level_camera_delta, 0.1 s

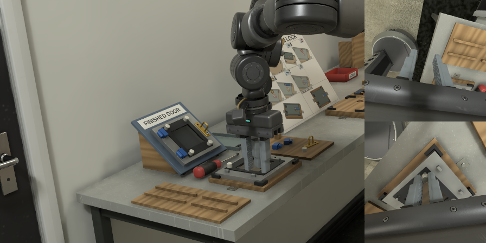R 145 512 1388, 0 100 0, -93 0 -36, 12. L 112 441 1178, 0 100 0, -79 0 62, 31. Base. Camera 560, -3 27 96, 99 11 0

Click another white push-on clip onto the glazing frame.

R501506499500500500488 L500500500
